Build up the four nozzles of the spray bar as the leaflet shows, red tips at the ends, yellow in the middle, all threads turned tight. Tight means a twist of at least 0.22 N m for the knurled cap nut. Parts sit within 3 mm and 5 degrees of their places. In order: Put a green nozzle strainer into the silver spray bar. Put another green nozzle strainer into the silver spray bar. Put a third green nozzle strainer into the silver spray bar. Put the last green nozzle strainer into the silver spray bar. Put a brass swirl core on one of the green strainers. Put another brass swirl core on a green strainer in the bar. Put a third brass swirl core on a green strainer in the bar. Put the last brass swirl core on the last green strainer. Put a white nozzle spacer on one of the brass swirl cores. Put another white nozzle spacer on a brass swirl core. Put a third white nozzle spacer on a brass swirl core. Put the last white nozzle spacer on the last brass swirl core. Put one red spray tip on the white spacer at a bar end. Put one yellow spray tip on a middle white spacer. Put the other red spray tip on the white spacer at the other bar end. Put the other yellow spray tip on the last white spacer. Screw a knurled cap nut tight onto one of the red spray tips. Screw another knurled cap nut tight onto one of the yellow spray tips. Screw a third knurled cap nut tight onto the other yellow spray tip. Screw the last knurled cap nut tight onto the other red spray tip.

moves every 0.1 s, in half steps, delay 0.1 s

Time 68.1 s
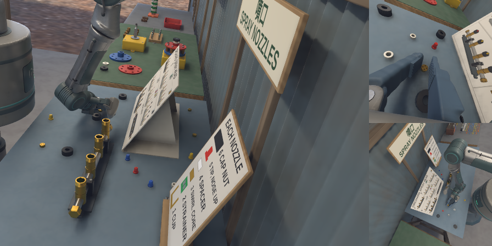C528 R442655539525553581597486479018e453530482

hold
hold
R498498501
R498494501
hold
hold
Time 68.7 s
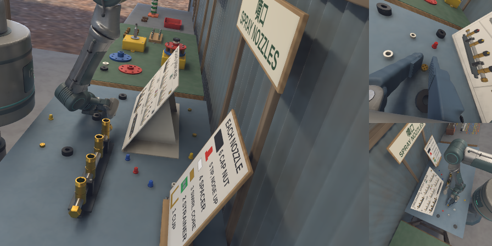C528 R442655539525553581597486479018e453531482

hold
R498498501500500500493
hold
hold
R496498502500500500495
hold
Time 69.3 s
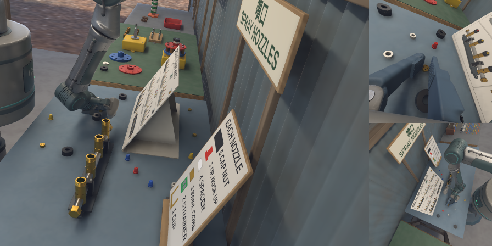C528 R442655539525553581597487479014e453530482

hold
hold
R497478499
R500454491
R508430465
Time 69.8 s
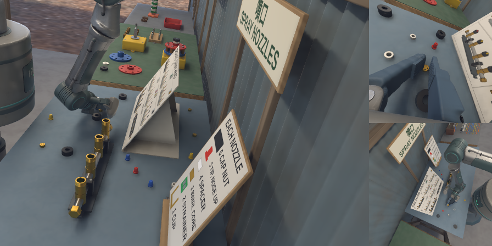C528 R442654539525553581597487479009e453529482

R510438456
R506466471
hold
R498500505500498500505
hold
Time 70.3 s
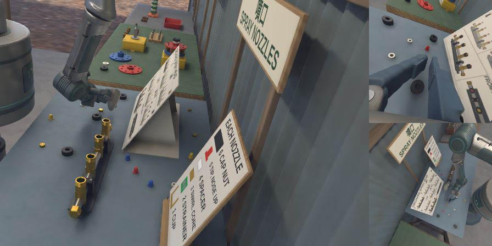C528 R444643532525553581597487479009e450517475

hold
R493502514500500500510
R490508527
R489514534500502500500
R490514531
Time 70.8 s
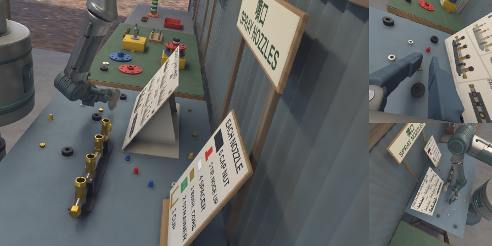C528 R443644535524553581597487479019e451518478

R493508519
hold
hold
hold
R499516503
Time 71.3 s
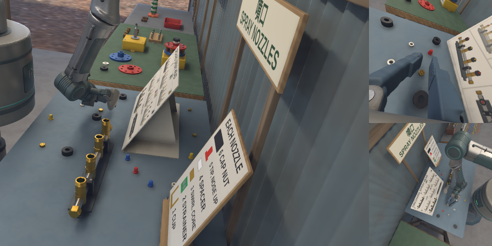C528 R442646539525553581597487478019e452521482

R501532502
R501536502
R500528500
R500522500
R498518501
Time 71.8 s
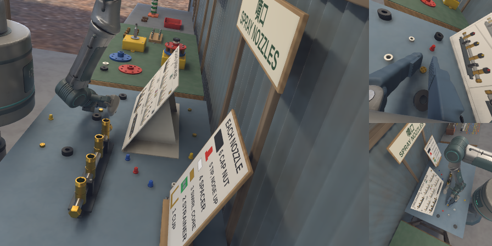C528 R443653539525553581597487478019e453528482

R498512501
R498508501
R498504501
hold
hold
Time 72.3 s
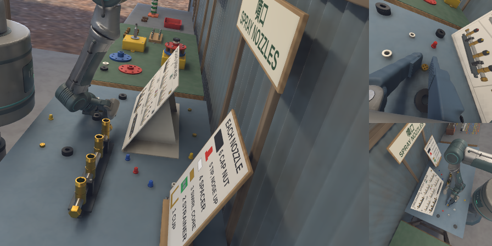C528 R443655539525552581597487478019e453531482

R498500501
R498496501
R498494501
hold
hold
hold
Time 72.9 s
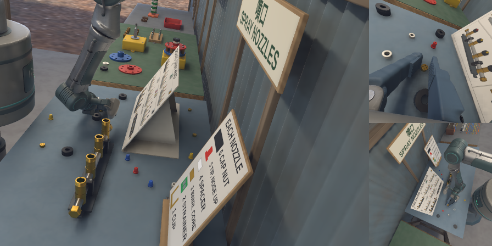C528 R443655539525553581597487478019e453530482

R498498501500500500492
hold
hold
hold
R498498501500500500495
hold
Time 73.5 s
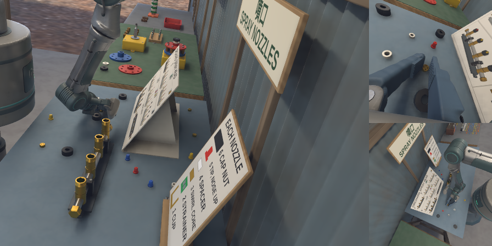C528 R443655539525553581597487478014e453530482

hold
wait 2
R497476499
R498452492499500498500
R506430466
R513422439501498497500
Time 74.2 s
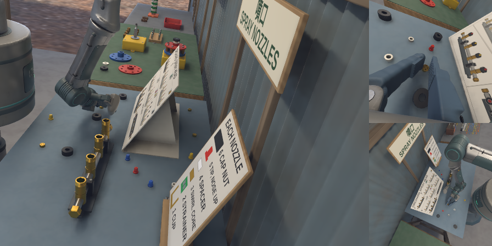C528 R443649537526553581597486478014e453525481

R520422416
R523430408501496497500
R526436404
R525440402
R524444401499498498500
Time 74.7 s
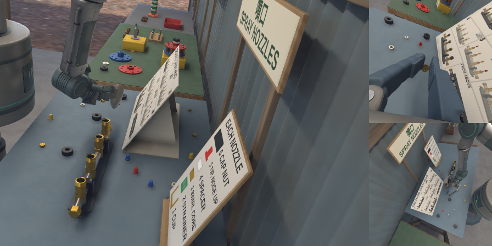C528 R449631515525552582597485480014e442505461

R525448398
R525452398501496497500
R525460402
R521482422
R512500446499500498500
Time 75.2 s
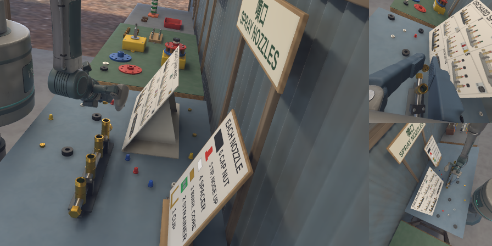C528 R456620489524552582597483482014e428493446

R506506475
R501502493
hold
hold
hold
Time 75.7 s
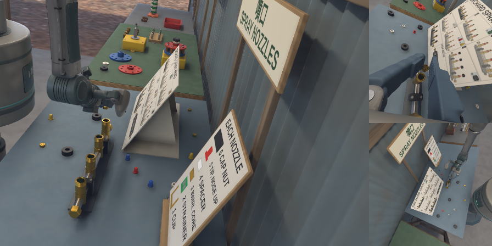C528 R458621483524552582597483482014e426494443

hold
R501512497
R503526492
R505536491
R503534492
R499526498
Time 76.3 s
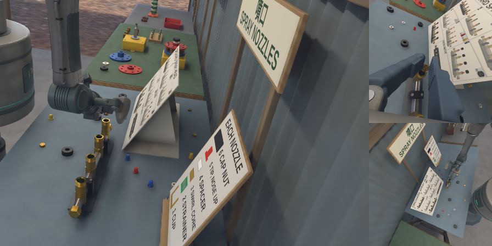C528 R459627482524552582597483482014e427499441

R498518501
R496514502
R498510501
R498506501
R498502501
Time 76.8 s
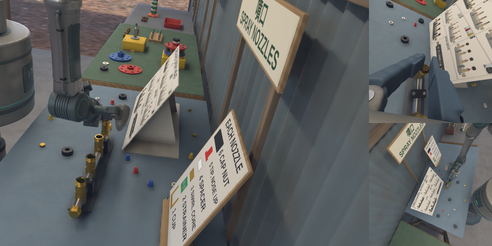C528 R459631481524552582597483482014e429504440

hold
hold
R498502501498500501510
R498502501498500501505
hold
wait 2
